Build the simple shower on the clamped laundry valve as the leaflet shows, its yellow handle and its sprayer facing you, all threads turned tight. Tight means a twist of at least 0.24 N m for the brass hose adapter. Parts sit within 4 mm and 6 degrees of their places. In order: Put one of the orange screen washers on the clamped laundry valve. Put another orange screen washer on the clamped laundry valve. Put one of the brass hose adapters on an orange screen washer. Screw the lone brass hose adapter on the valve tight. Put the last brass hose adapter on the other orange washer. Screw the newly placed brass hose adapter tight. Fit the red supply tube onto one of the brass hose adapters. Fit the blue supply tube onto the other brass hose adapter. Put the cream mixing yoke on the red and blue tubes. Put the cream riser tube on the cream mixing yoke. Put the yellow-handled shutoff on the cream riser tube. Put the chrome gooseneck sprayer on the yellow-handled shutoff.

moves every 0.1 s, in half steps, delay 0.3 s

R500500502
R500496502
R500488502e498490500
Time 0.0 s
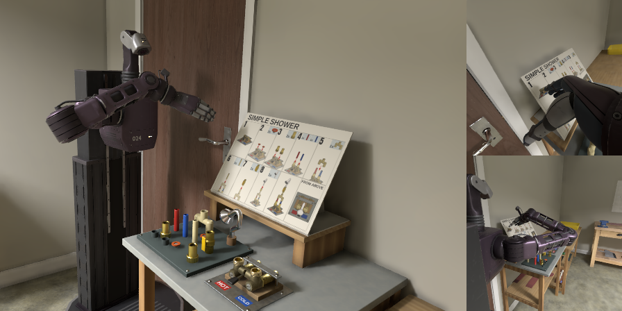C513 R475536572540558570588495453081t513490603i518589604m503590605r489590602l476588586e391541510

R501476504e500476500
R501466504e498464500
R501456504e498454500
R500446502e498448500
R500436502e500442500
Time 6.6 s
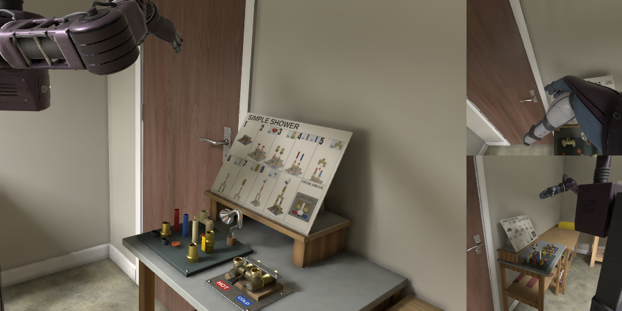C513 R449485517468558574590495543081t513490603i518589604m503590605r489590602l476588586e447489413

B505479520
B508468530
B510459538
B512452545
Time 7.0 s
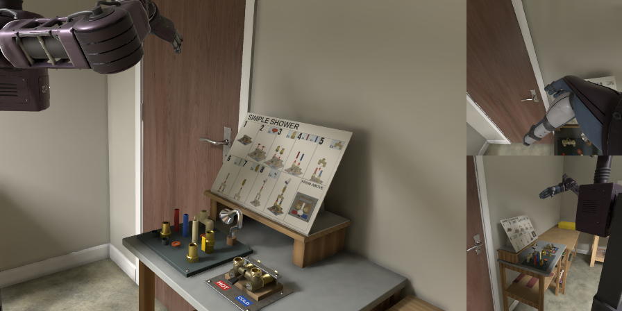C513 R449485517466559573589495545081t513490603i518589604m503590605r489590602l476588586e450490412

B514447550
B515445553
B515444554
B514445553
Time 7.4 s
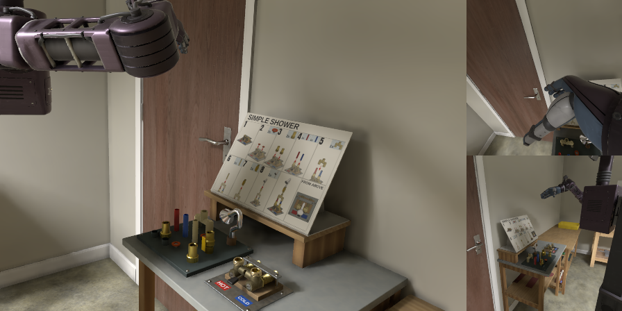C513 R454485510458558569583495555081t513490603i518589604m503590605r489590602l476588586e465490408

B514447551
B512453545
B511459539
B508467531
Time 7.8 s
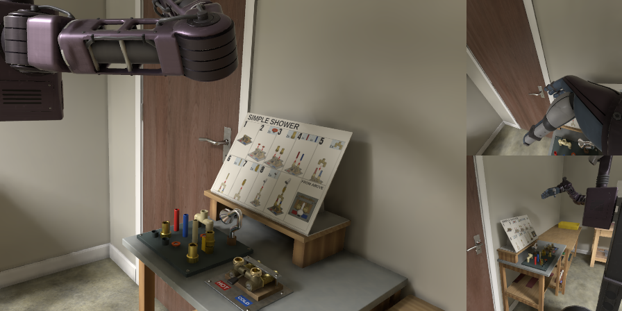C513 R462485505447558562574495568081t513490603i518589604m503590605r489590602l476588586e489490405

B505477522
B502488512
hold
hold
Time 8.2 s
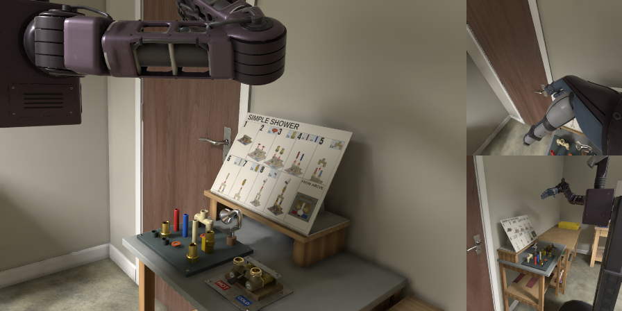C513 R468485502441558556566495575081t513490603i518589604m503590605r489590602l476588586e507489406

hold
hold
hold
hold
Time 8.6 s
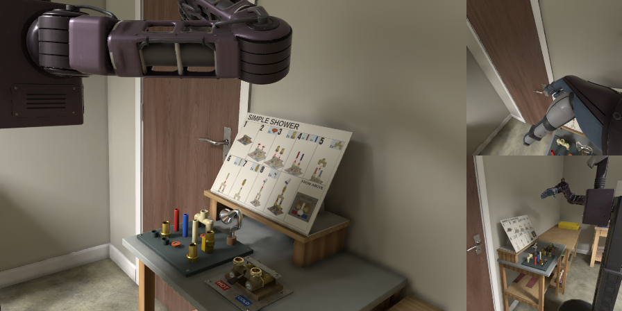C513 R468485502440559555565495576081t513490603i518589604m503590605r489590602l476588586e510489407

hold
hold
hold
hold
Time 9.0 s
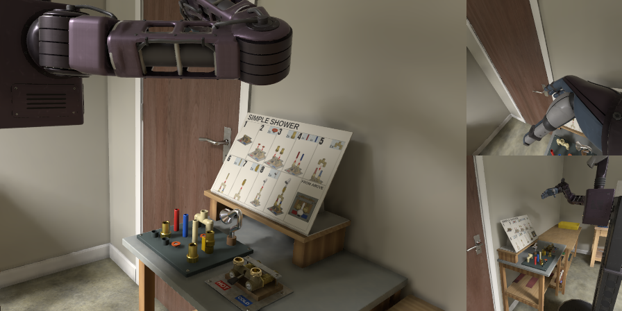C513 R468485501440558555565495576081t513490603i518589604m503590605r489590602l476588586e509490406

hold
hold
Ri501500500r500493501l500499501
Rm501500500r500468497l501483506
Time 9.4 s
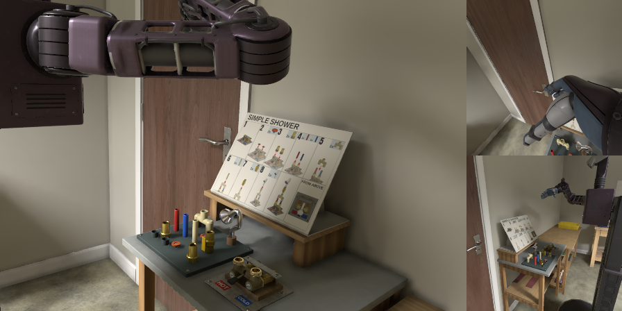C513 R468485501440558555565495576081t513490603i518589604m503590605r489590602l476588586e509490406

Ri502500500m502500500r501447475l505456499
Rr502455458l506447476
Rr501477462l504465460
Rr501495479
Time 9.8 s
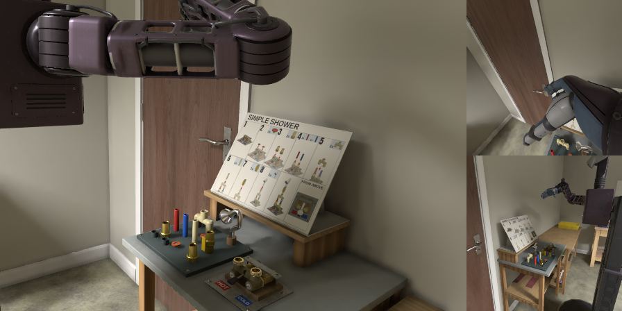C513 R468485501440558555565495576081t513490603i519589604m504590605r489569602l477578590e509490406

Rl500500485
Rl501500498
R496500501500500502500r500501496l500500498
R487502504498498512500r500501497l500500498
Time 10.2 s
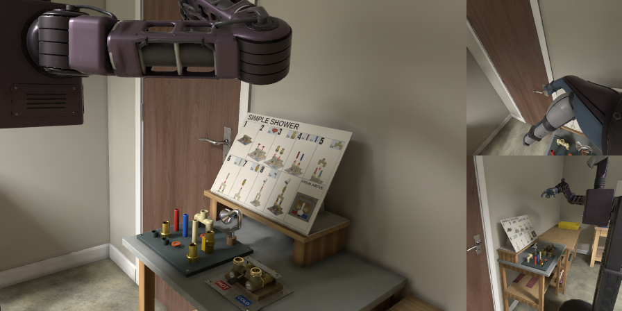C513 R468485501440558555565495576081t513489603i520589604m505590605r491533560l482533553e509490406

R474506508498494528500e501512508
R459508514494492550500r500500499e503514509
R447508518491490573500e500520514
R442502521485488599500e502534516
R445494526479490620500e498542524
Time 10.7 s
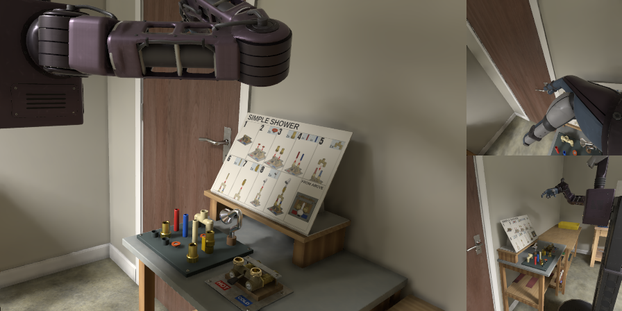C513 R466485502435554553564501577081t513489603i520589604m505590605r492534556l482532551e510491407

R459488532470494639500e499550522
R479482541462498656500e496552524
R510492552456502669500e492558525
R544512568448510682500
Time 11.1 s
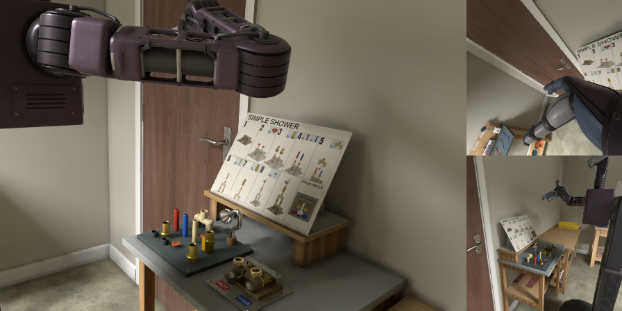C513 R455484506411508545544543579081t513489603i520589604m505590605r492534556l482532550e510496411

R575548578440518689500
R597596580436524692500
R602648572434532690500e475574520
R593696555433542682500e471572518
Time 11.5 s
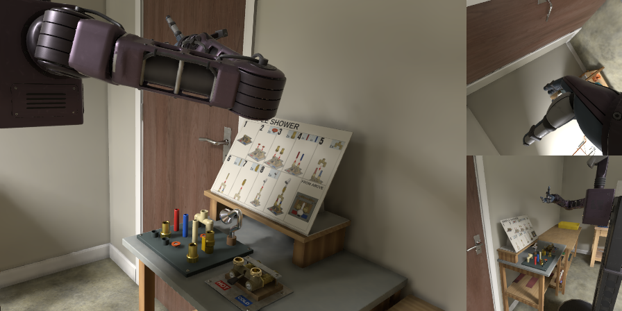C513 R458480516450434556471574561081t513489603i520589604m505590605r492534556l482532550e508507416

R570732529433552672500e469566515
R543754497433560658500e466564513
R513750466436564636500e466558511
R487736439438566616500e467552507
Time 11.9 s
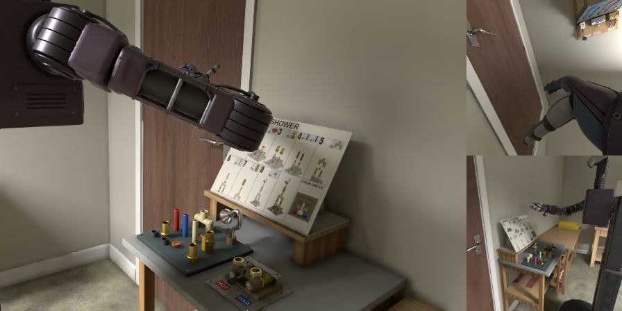C513 R480507531546463581417515554081t513489603i520589604m505590605r492534556l482532550e504522421

R468708422441564596500e469546507
R456670416448558575500e471538506
R454632420455550556500e475532504
R460594433464538539500e481524503
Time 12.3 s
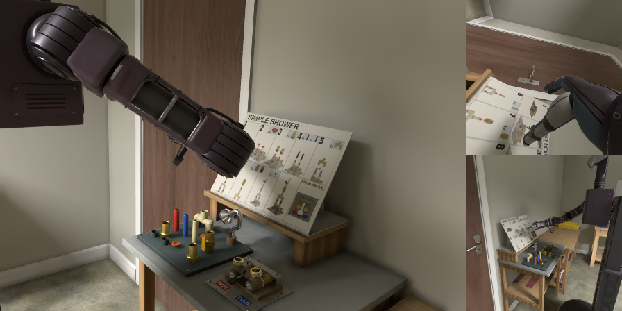C513 R486559525567555550455476586081t513489603i520589604m505590605r492534556l482532550e497534423

R469562453474526524500e485516504
R483530477486514512500
R493510493
hold
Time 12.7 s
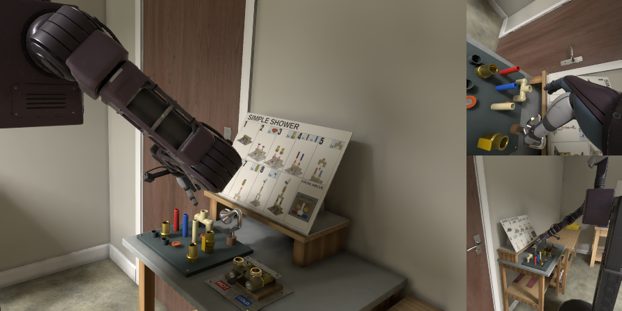C513 R477588508545589508496494600081t513489603i520589604m505590605r492534556l482532550e492541423

hold
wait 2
R498498502
R495498503
hold
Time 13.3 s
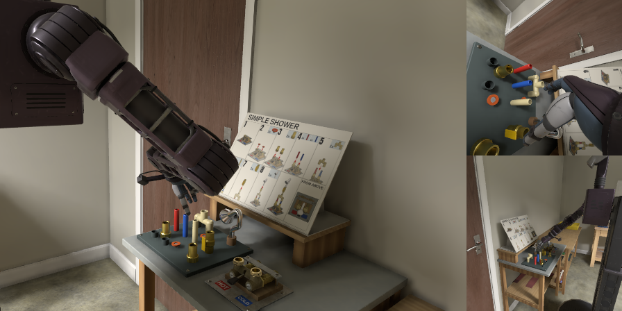C513 R475592505540591499502500600081t513489603i520589604m505590605r492534556l482532550e490542424

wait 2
Rt500510501i500487501m500489500
Rt500512501i500485501m500488500
Rt500513501i500487500m500488500
Rt500512500i500489500m500488500
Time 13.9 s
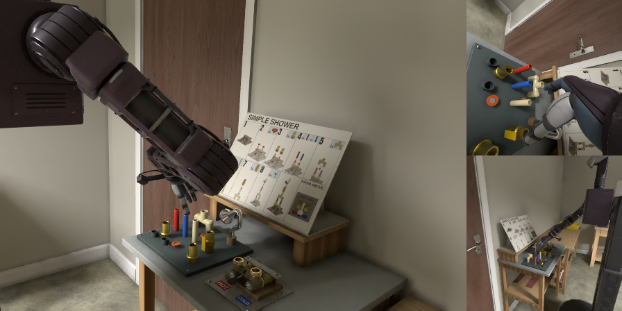C513 R475592505540591499502500600081t513489603i520589604m505590605r492534556l482532550e490542424

Rt500512500i500488500m500488500
Rt500512500i500490500m500488500
Rt500505500i500495500m500495500
Rt500503500i500497500m500495500
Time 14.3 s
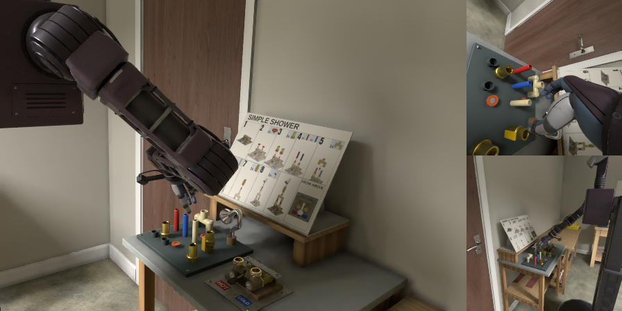C513 R475592505540591500502500600053t513506605i520570605m505573605r492534556l482532550e490542424

Rt500503500
Ri500497499m500498499
Rt501516497i499492499m500492498r500500498l500501498
Rt500501500i500501500m500499500r500500499l500501500
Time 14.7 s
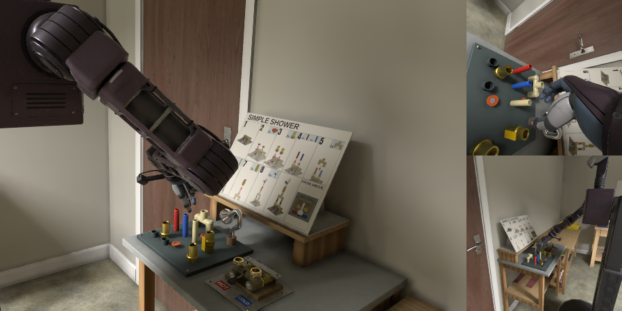C513 R475592505540591500502500600036t513514605i520562605m505564605r492534556l482532550e490542424

Rr500500501
Rr500500501
hold
Rt500499500m500501500
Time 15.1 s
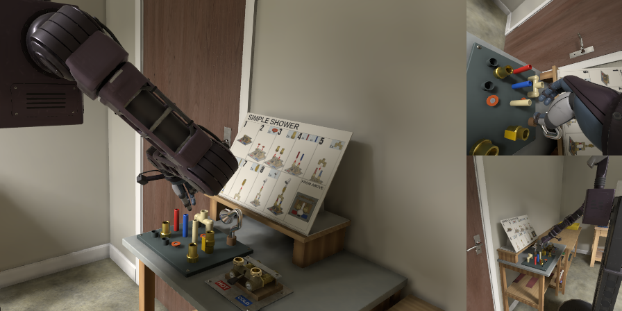C513 R475592505540591500502500600025t513522604i519559605m505559605r492534555l482533550e490542424

hold
hold
hold
R498500500
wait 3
R488522498500500502500
R476544496499500506500
R464568494498500510500
R460576494500500512500
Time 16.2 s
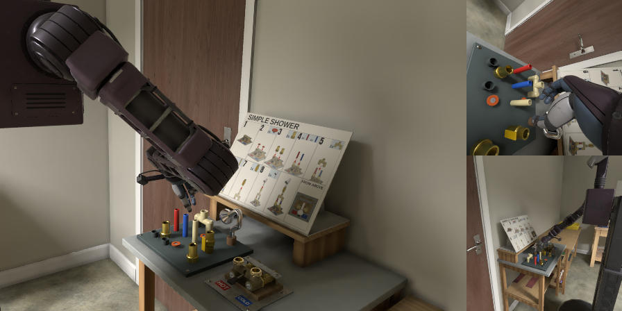C513 R475592505540591500502500600032t513517605i520562605m505562605r492534556l482533550e490542424

R466568495500500512500
R474548496
R486526500499500504500e493506503
hold
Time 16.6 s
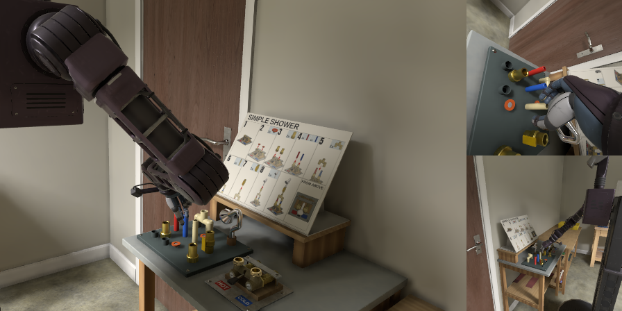C513 R469604504535594499502500600032t513517605i520562605m505562605r492534556l482533550e485548423

hold
hold
R500514500
R500528500
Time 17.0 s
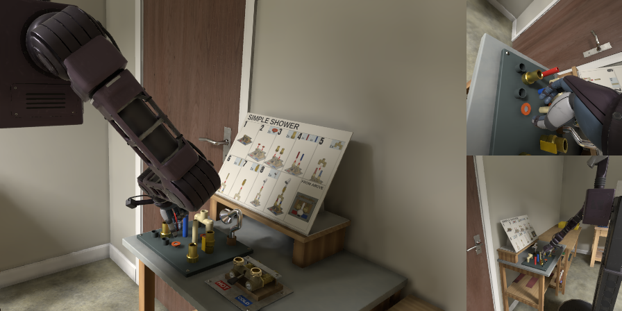C513 R466610503531595499502500600032t513517605i520562605m505562605r492534556l482533550e483550423

R498536500
R498532502502498500500
R498528502
R498522502
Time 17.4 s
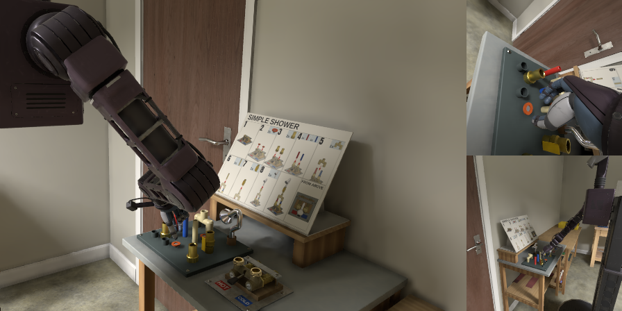C513 R466613503531595499502501600032t513517605i520562605m505562605r492534556l482533550e482551423

R498516502
R498510502
hold
hold
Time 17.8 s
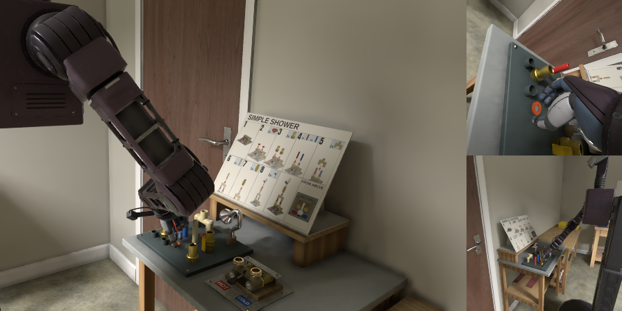C513 R466619504531595500501500600032t513517605i520562605m505562605r492534556l482533550e480552424

R498500500
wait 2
Rt500505500i500495500m500495500
hold
Rt500505500i500495500m500495500
Ri500499500m500499500
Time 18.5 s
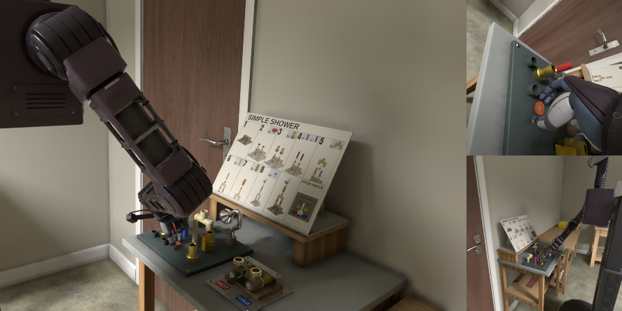C513 R466620504531595500501500600032t513517605i520562605m505562605r492534556l482533550e479553424

Rt500507498i500497499m500497499r500500498l501500498
Rt500507498i500496499m500497499
R500494502t500505499i500497500r500500497
R500482502l500500498
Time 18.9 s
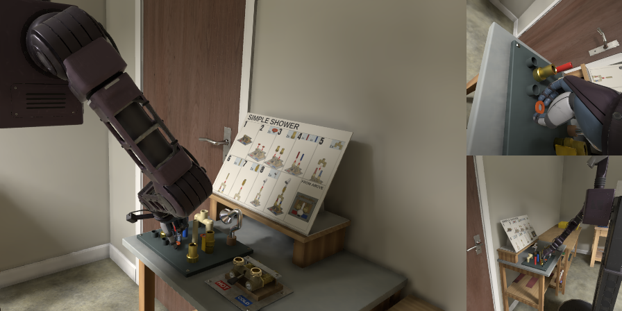C513 R466620504531595500501500600022t513522605i520557605m505557605r492534556l482533550e479553424

R500464500i499498500r500500498l500500498
R503446496t501504499i499497499m500497499r500500498l500500498
R516432486t501503500i500497499m500498500r500500498l500500498e539468484
R537424469t500501500i500498500m500499500r500501498
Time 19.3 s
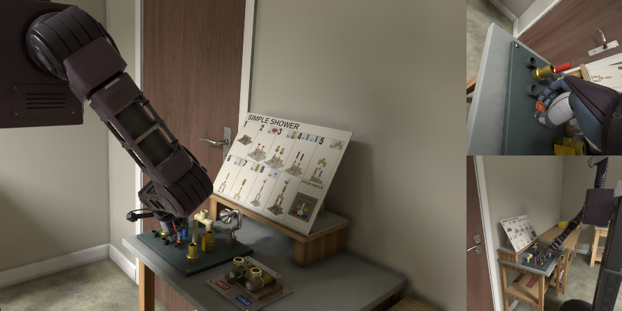C513 R466619504531595500501500600016t513526604i520555605m505555605r492534553l482533548e480553423

R561438449i500499500r500501499
R579464433r500501501l500500501
R589488425
R593498423t500501500r500500502l500500502
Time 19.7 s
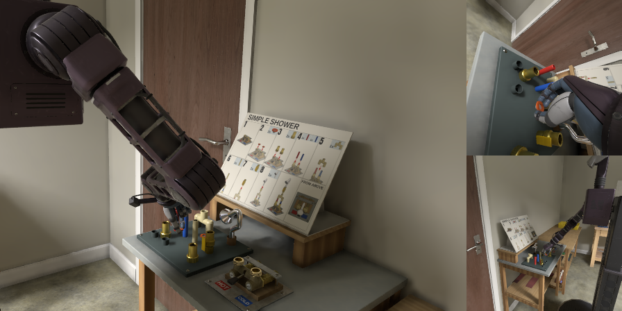C513 R469607501531595500501499600015t513527604i520554605m505553604r492534550l482534546e486547420

R593500423t500500501e528442421
R591502423m500500501r500499502
R589504425l501500501
R579508431t500501499
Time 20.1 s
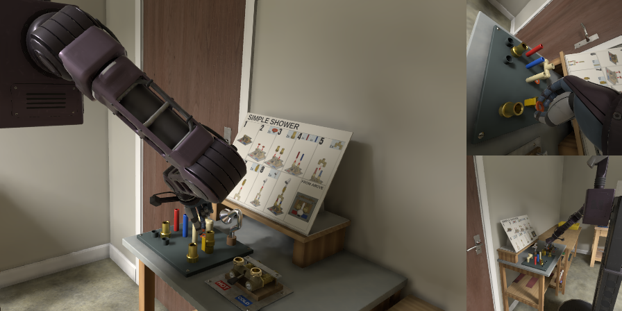C513 R486602486531595500501500600015t513526604i520555605m505553604r492535551l482533547e494537403

R563512447r500500501
R542516466l500500501
R523516483
R507510493
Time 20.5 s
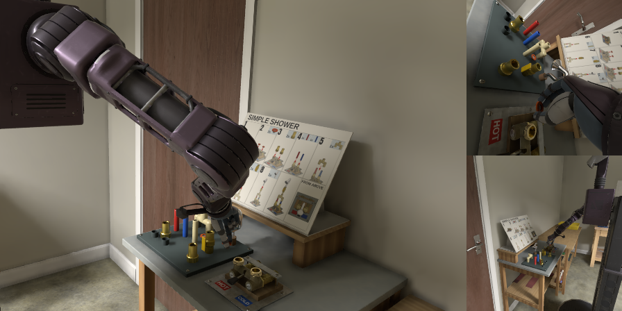C513 R503603471531595500501500600017t512525605i520555605m505554605r492534553l482533548e497527390

hold
hold
hold
R498500502
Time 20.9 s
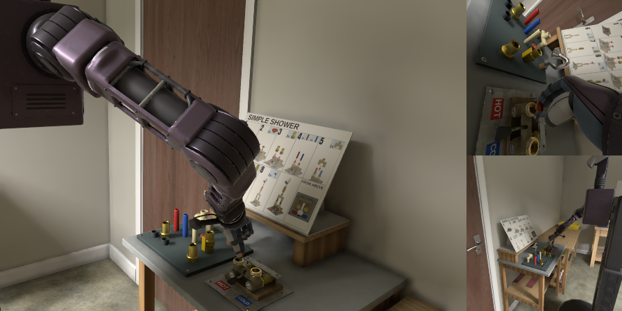C513 R509606466531595500501500600017t512525604i520555605m505553605r492534554l482533549e496526388

R498504502
R498508502
R498510502t501500500
R500510502
R500512502
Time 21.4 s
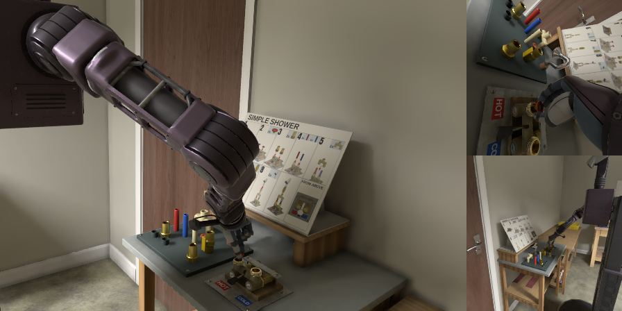C513 R509606466531595500501500600017t512525604i520555605m505553605r492534554l482533549e496526388

R498510500t500501500
R498508500
R498506500
hold
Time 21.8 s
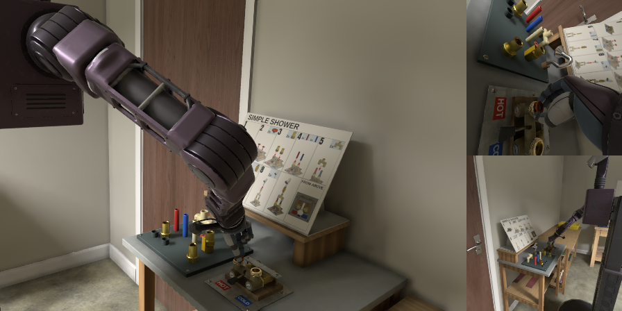C513 R509608466531595500501500600017t513524604i520554605m505553605r492534554l482533549e496527389

hold
hold
Rt501501500i501500500
Rt500501500i500499500
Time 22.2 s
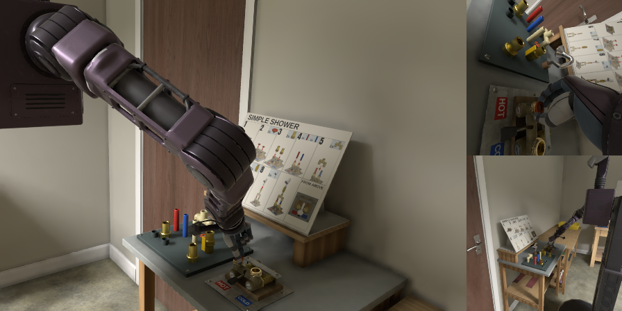C513 R509609466531595500501500600018t511524604i520554605m505554606r492534554l482533549e495528389

Rt500498500i500502500m500502500
Rt500496500i499504500m500505500
Rt501492500i500509500m500509500
Rt501493500i500506500r500500501l500500501
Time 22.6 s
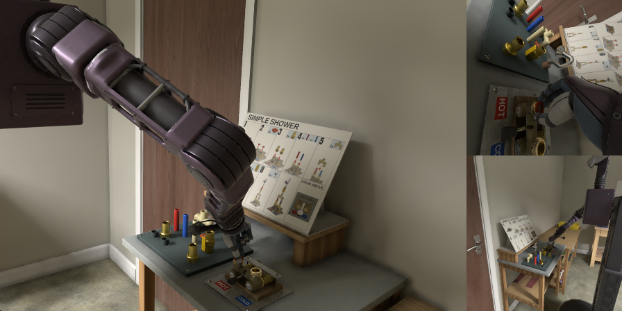C513 R509609466531595500501500600019t511523605i520555605m505554606r492534554l482533549e495528389

Rt501496500
Rt501500500
R498498502r500500501
hold
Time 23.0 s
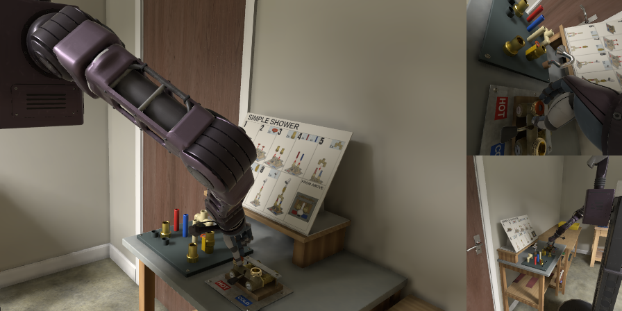C513 R509609466531595500501500600034t512515605i520562605m505562606r492534554l482533549e495528389

R498492502l500499500
R498482502
R498470500
R498460500
R498466500
R500480502
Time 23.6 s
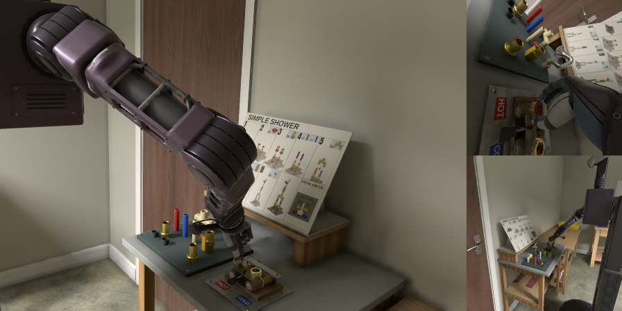C513 R509608466531595500501500600034t513516605i520562605m505563606r492534556l482533550e496527388

hold
hold
hold
R489498519506496501500t500501500i500499500m500499500
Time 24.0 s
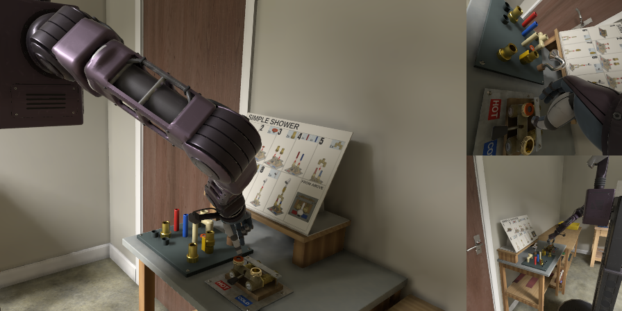C513 R509602466531595500501500600034t513516605i520562605m505563606r492534556l482532550e497524387

R480496539516490502500
R466496566524480504500
R457496584527472506500
R452496600525462508500
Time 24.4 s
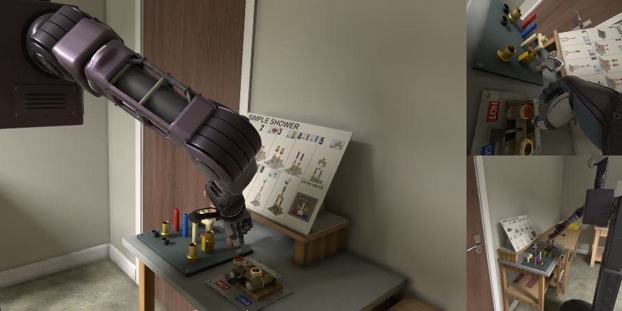C513 R508602468531595503500497600033t513517605i520562605m505562606r492534556l482532550e497524387

R449496605519454509500
R446494611509446509500
R446494613497444506500
R448496613482444499500
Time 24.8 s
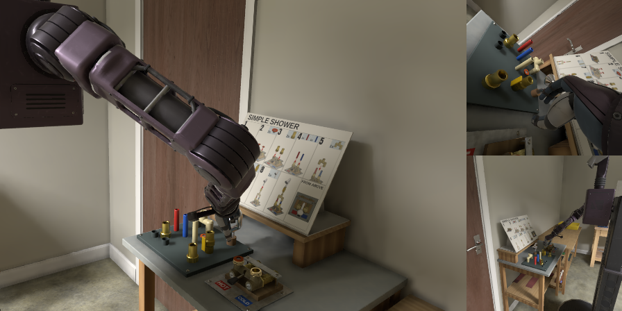C513 R500601485524594525480480596032t513517605i520561605m505562606r492534556l482532550e497529395

R451506608473448492500
R462524589470458485500e451438699
R470542564472468484500e432482649
R479548533481482489500e444516584
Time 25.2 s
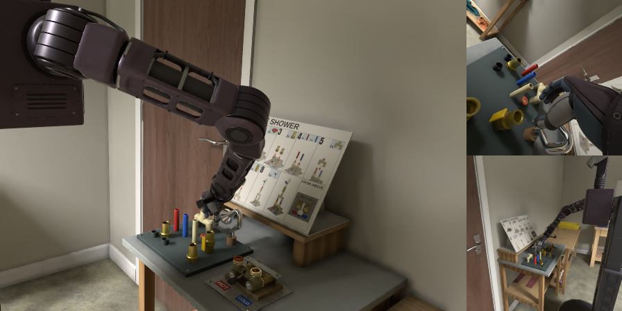C513 R490601508511596527446483582032t513517605i520561605m505562606r492534556l482532550e505518426

R490538513e468530534
R496524499
hold
R496502499500500498500
